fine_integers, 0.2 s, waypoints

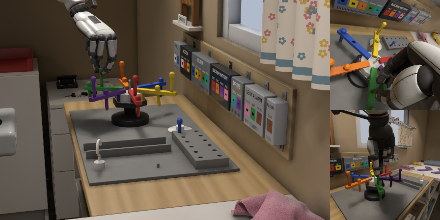R 482 88 194, -4 -1 -100, 64 -77 -2, 12, tips 22 49 177, 34 80 178, 9 83 179, -15 61 80, -32 60 73. Base. Camera 243 -1760 583, 23 93 -28, 97 -24 0
48185,8794,19365,-29458,-10713,573,1171,2154,4862,17684,3373,8000,17811,933,8326,17895,-1481,6087,7954,-3152,5956,7258,0,0,0

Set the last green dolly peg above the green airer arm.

48233,8768,19812,-29453,-10711,565,2093,2154,4262,17684,3373,8900,17811,933,9026,17795,-1381,5787,8354,-3052,5756,7558,-1,0,0
